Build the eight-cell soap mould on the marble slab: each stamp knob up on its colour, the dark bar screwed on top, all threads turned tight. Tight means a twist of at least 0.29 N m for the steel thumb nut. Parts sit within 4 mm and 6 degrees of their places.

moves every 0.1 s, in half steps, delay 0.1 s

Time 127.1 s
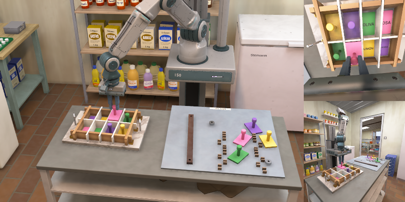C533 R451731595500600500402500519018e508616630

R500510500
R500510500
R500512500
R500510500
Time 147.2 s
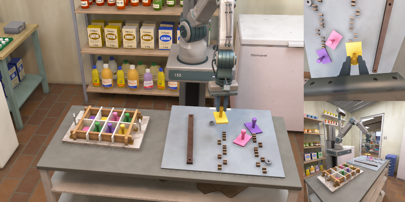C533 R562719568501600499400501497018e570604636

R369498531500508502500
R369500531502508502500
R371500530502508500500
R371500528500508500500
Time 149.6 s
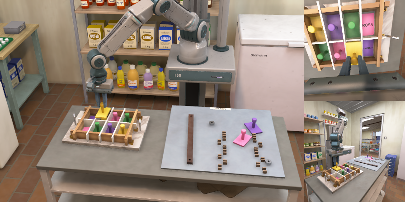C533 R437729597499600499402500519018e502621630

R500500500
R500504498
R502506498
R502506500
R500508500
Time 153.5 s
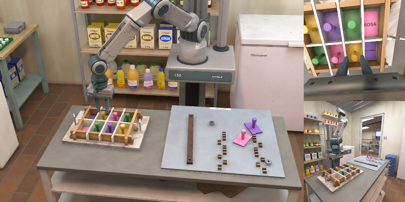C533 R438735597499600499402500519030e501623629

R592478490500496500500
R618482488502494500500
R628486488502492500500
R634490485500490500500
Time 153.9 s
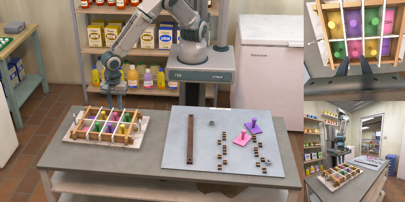C533 R455730595499600499401499517030e512614630

R634492485500490500500e580462508
R634494487500490498500e580468508
R634496487500490498506e574472513
R634496487500488500500
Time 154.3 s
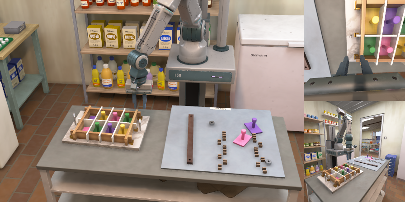C533 R483729592499600499400499509030e529606632

R634496485502488500500
R636498485502488498500
R634498485500488498500
R634498487500486500500
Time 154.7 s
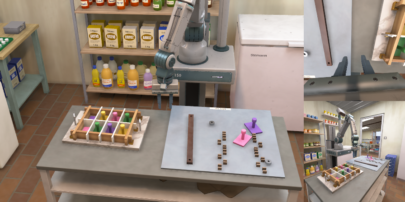C533 R511728589500600500400500501036e543601635

R634498485500486500500
R634500485500488500500
R632502485500488498500
R634502485500488498500e568506509
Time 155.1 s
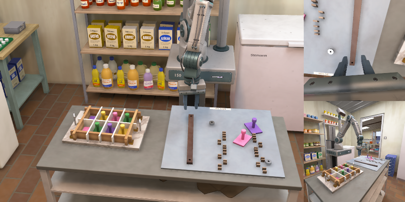C533 R539728586499600499400499492036e557600638

R634502485500488500500
R634504487500490500500
R632504485500490500500
R632508485500492498500
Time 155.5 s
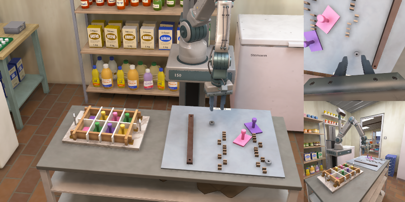C533 R567728584500600499401500484036e571602640

R634510485500492498500
R622516488500494500500
R604518490500496500500
R574522493
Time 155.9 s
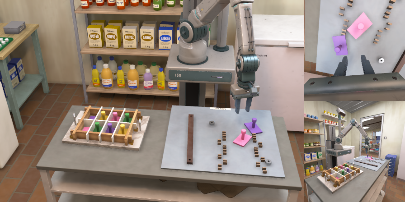C533 R594731581500600500402500478036e584607640

R544522495500498498500
R520516498
hold
hold
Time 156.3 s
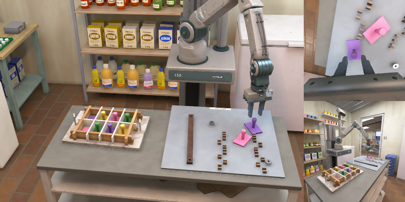C533 R605735580500600500403500477036e590612638

hold
hold
R498518500
R498534500
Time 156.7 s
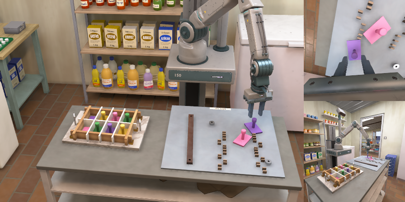C533 R605735580501600500403500477036e590612638

R500540500
R502530500e514518490
R500518500
hold
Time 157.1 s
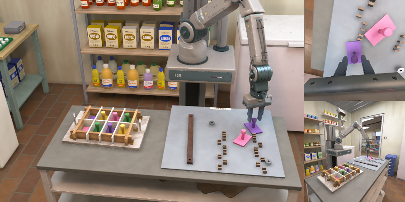C533 R605742580500600500403500477036e591616635

hold
R500500500498500500464
R500500500
hold
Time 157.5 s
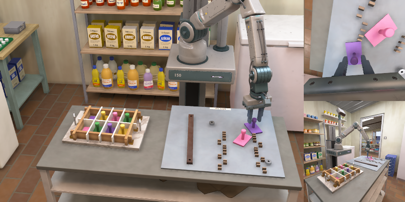C533 R605743580501600499403500477022e592616635

hold
hold
hold
R500482500
R498464500
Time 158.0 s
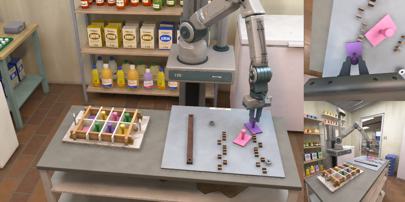C533 R605743580500600499403500477018e592616635

R492444502
R482436502
R462434505
R444440507502502500500
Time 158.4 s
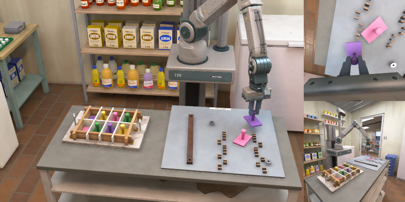C533 R603731580501600499403500477018e589610640

R420448508502504500500
R402458510500504500500
R384468512500506500500
R374478514500506502500
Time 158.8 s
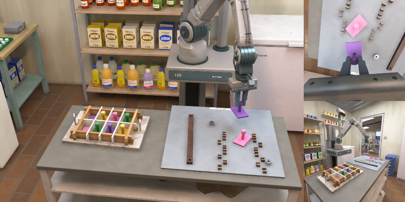C533 R585721582501600499402501479018e579602644

R368486515500508502500e446480507
R366492515500510500500e448486503
R366498517500510500500
R366500515500510500500
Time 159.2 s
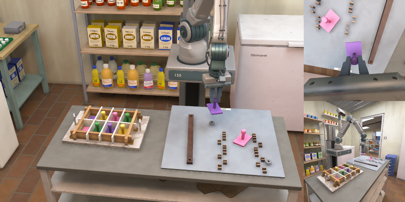C533 R558718585501600499401500485018e567597646

R368500515502510500500
R368498515502512500500
R366498515500512502500
R366498515500512502500
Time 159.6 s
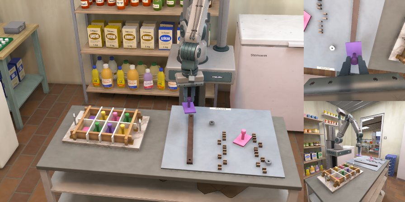C533 R530718588501600500400501493018e555596644

R368500515500512502500
R368500515500512500500e448514477
R366500515500512500500
R366500515500512500500
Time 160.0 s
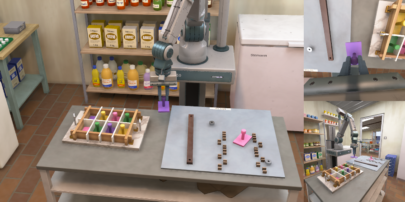C533 R502718591500600499400500502018e543598641

R366500515500512502500
R366500515500510502500
R366500515500510502500
R366502515498510500500
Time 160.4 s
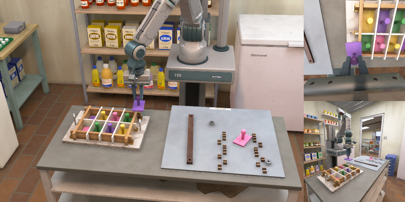C533 R475719594500600500400500509018e530603636

R368502515498510500500e428542481
R368506515500508500500
R370512514500508502500
R372518514500506502500
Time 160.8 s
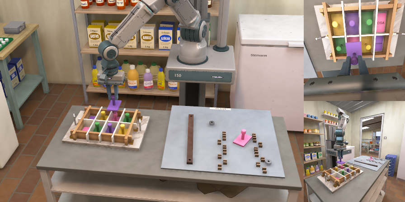C533 R447719597500600500401500516018e514611632

R390524512500504500500
R412530510500504500500
R444534505
R470532503
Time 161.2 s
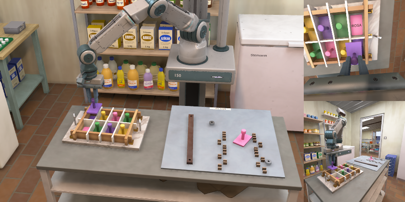C533 R425725600500600500402500519018e498624631

R490520500
hold
hold
R500500500
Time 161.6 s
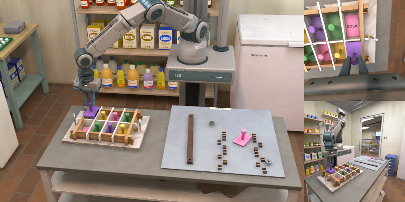C533 R423729600500600500402500519018e494628630

hold
R500502500
R502504500
R502506500
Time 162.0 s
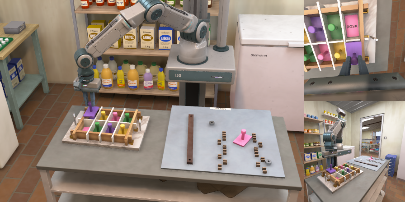C533 R423729599500600500402500519018e494628630

R500506500
R500508500
R500510500
R500510500
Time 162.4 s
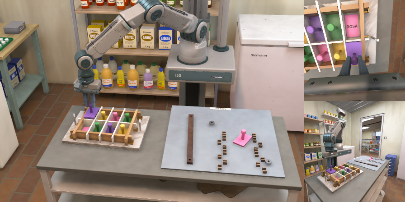C533 R423731599500600500402500519018e494629630

R500510500
R500510500
R500510500
R500510500
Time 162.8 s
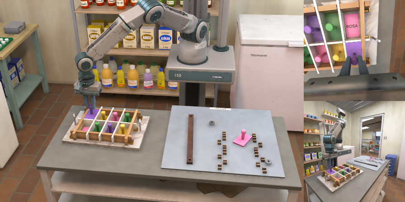C533 R423733600500600500402500519018e493630629

R500512500
R502512500
R502512500
R500510500
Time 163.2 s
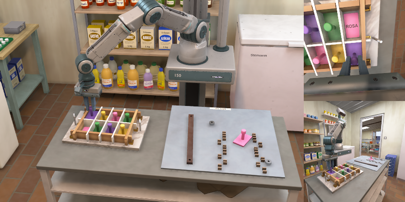C533 R423735600500600500402500519018e493631629

R500510500
R500510500
R500510500
R500510500
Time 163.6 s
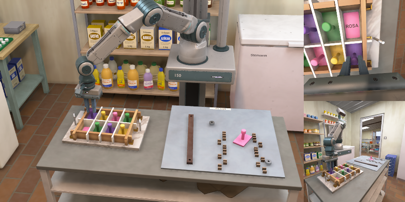C533 R423738599500600500402500519018e492632629

R500510500e502506494
R500512500e502508494
R500512500e500506496
R500508500e498504498
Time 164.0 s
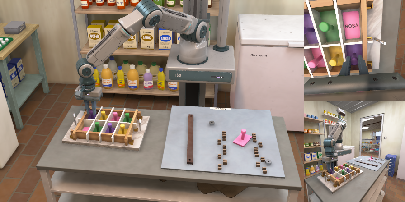C533 R423740599500600500402500519018e492634628

Re500502498
hold
hold
R500500500
hold
hold
hold
R500500500500500500512
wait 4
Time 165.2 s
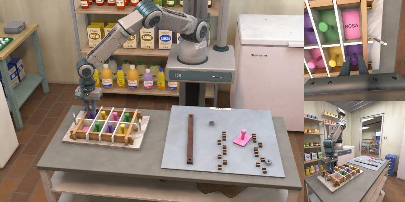C533 R423740599499600500402500519018e492634627

hold
hold
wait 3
R500484500
R502468500
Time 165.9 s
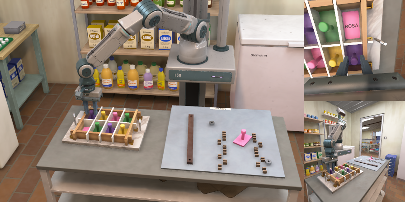C533 R423740599500600500402500519030e492634627

R514460498
R532466493
R562472485500502500500
R592478478500504500500
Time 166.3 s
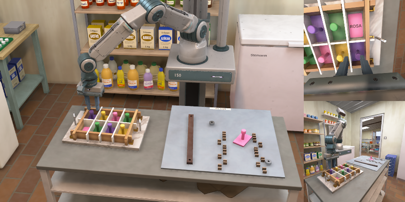C533 R428733598499600500402500520030e495629628

R615482472500506500500
R627486470500508500500
R631490469500510500500e592458490
R631492467500512500500
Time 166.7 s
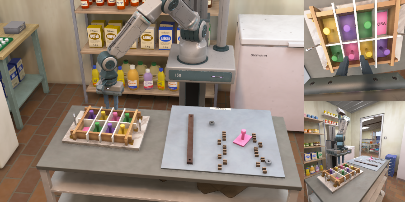C533 R452730593499600499403499524030e510618627

R631494467502512500500
R631494467502512498505
R633496467500512498500
R633496467500514498500
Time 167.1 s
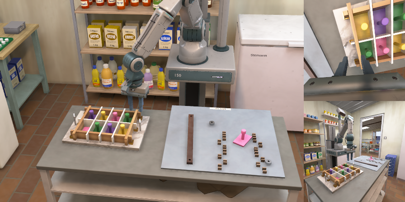C533 R479728586499600500406500533035e529611626

R631498469500514500500e586486502
R631498469500514500500
R631498467500514500500
R631498467500516498500
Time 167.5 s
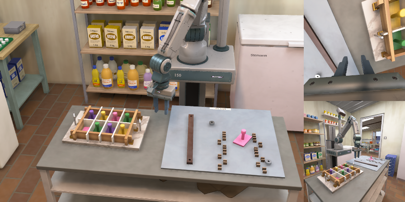C533 R507728580499600499409500542035e546608627

R631500467500516498500
R631502469500514500500
R631502467500512500500e580512506
R631502467500512500500e580516506
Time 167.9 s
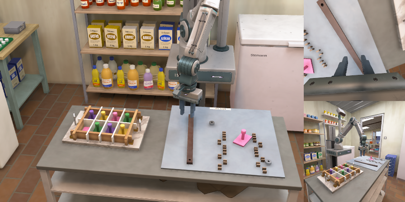C533 R534728573500600499414500552035e562608629

R631504467500512498500e576520507
R631506467500512498500e570524507
R629508468500510500500
R629510470500508500500
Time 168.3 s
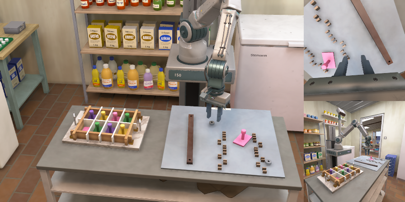C533 R562729566500600500419500559035e578612630

R619516472500508500500
R604520474
R574522481
R544522489498502498500
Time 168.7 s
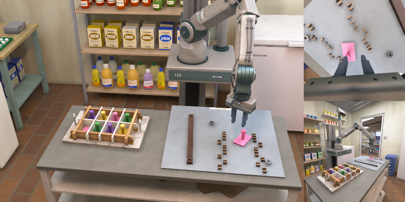C533 R586732561500600500422500562035e590619631

R520514496
hold
R500500500
hold
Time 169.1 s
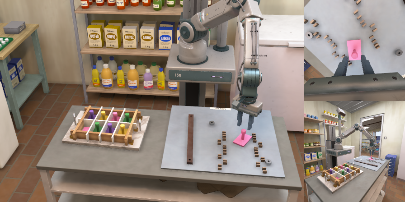C533 R590735560501600499422501563035e593622630

hold
hold
R498518500
R498536500
R500540500
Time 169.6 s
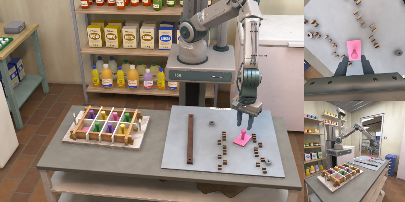C533 R589736560501600499422501563035e593623629

R500530498
R500518500
hold
hold
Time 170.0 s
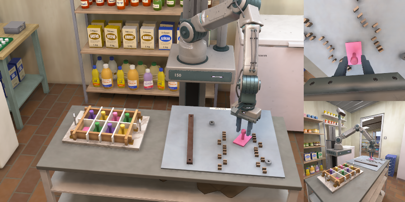C533 R589743560501600499422501563035e593627627

R500498500500500500465
hold
hold
hold
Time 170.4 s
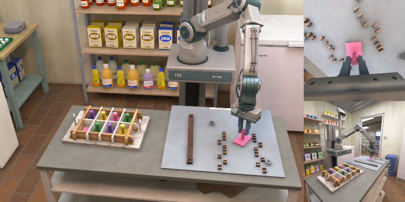C533 R589743560501600499422501563019e593627627

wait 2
R498482500
R498464500e502484514
R490446502
R480440502
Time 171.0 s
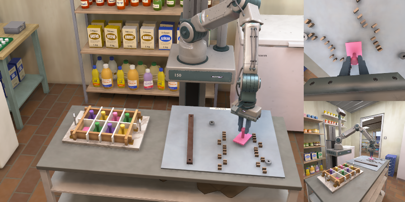C533 R589739559501600499422501563018e593625628

R460440505500498500500
R442446507
R420452510502496500500
R402456510502494500500
